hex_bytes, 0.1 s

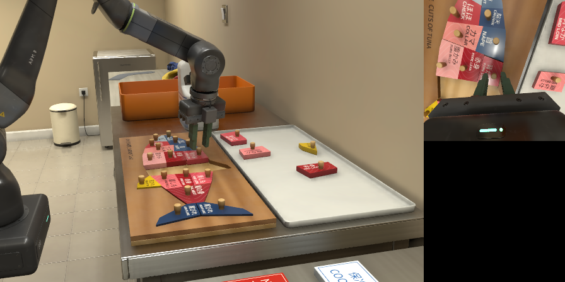R -40 359 1139, -11 98 18, 85 0 53, 27. Base. Camera 417, -1 30 95, 100 2 0

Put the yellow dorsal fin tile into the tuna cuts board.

7E08947877FB812855C02800800800
